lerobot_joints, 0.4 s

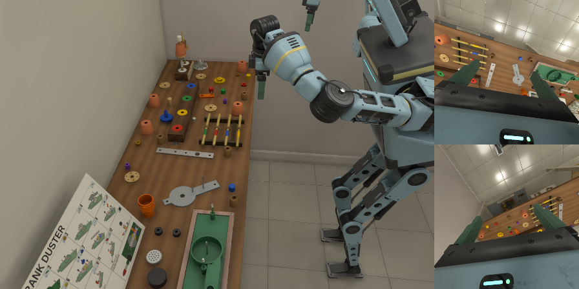R joints 24 129 21 118 140 -85 49, 325 -324 1253, 6 11 -99, 26 96 12, 110. L joints 123 19 -73 69 95 -115 53, 546 134 1218, 1 0 -100, 0 100 0, 110. Torso joints 467. Base. Camera 614 1211 1877, 6 -75 -65, -100 -6 -2
{"right_j1.pos": 24.1, "right_j2.pos": 129.5, "right_j3.pos": 21.3, "right_j4.pos": 117.8, "right_j5.pos": 140.1, "right_j6.pos": -85.4, "right_j7.pos": 49.4, "right_grip.pos": 100, "left_j1.pos": 122.7, "left_j2.pos": 19.5, "left_j3.pos": -72.8, "left_j4.pos": 68.8, "left_j5.pos": 94.9, "left_j6.pos": -114.9, "left_j7.pos": 52.6, "left_grip.pos": 100, "t1.pos": 467.2, "forward.pos": 0.0, "left.pos": 0.0, "turn_left.pos": 0.0}

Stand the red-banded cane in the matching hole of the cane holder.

{"right_j1.pos": 35.3, "right_j2.pos": 122.8, "right_j3.pos": 8.2, "right_j4.pos": 119.4, "right_j5.pos": 138.3, "right_j6.pos": -82.9, "right_j7.pos": 58.5, "right_grip.pos": 100, "left_j1.pos": 123.0, "left_j2.pos": 19.4, "left_j3.pos": -72.7, "left_j4.pos": 68.8, "left_j5.pos": 94.9, "left_j6.pos": -115.1, "left_j7.pos": 52.6, "left_grip.pos": 100, "t1.pos": 465.8, "forward.pos": 0.0, "left.pos": 0.0, "turn_left.pos": 0.0}
